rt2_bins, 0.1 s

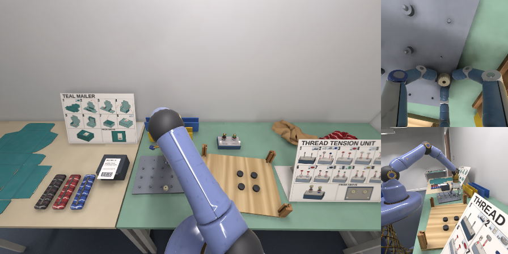R 586 54 10, -1 -1 -100, 83 -56 0, 34, tips 0 -25 132, 22 13 133, -22 12 133. Base. Camera 19 126 789, 69 -22 -69, -31 -95 0

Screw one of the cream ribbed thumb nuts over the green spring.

0 128 128 128 128 128 128 197 128 129 128 127 127 128 128 128 128 128 128 128
